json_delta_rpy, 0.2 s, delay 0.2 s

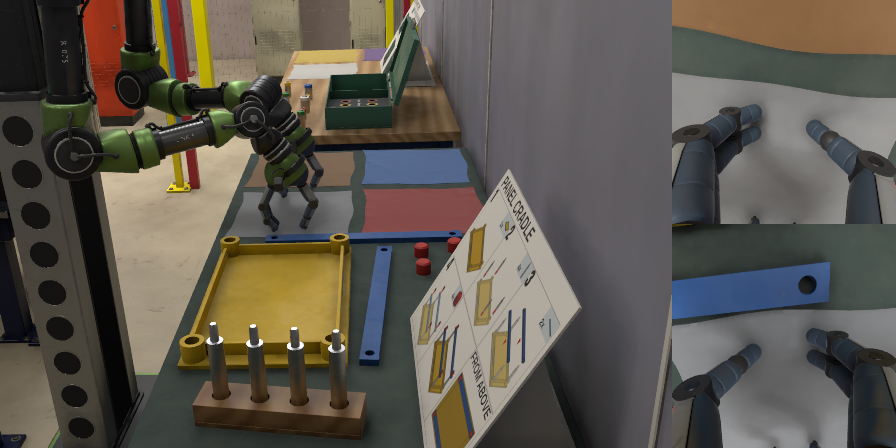R 412 -90 22, -2 0 -100, -100 0 2, 44, tips 0 -31 146, 12 30 147, -12 30 147. L 410 102 22, -2 0 -100, 100 1 -2, 43, tips 0 31 145, 12 -30 146, -12 -30 146. Base. Camera 618 -1574 668, -7 91 -40, 100 5 -4

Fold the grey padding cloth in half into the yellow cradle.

{"right": {"position": {"x": -0.1, "y": 0.0, "z": -2.1}}, "left": {"position": {"x": 0.0, "y": -0.2, "z": -2.1}}}
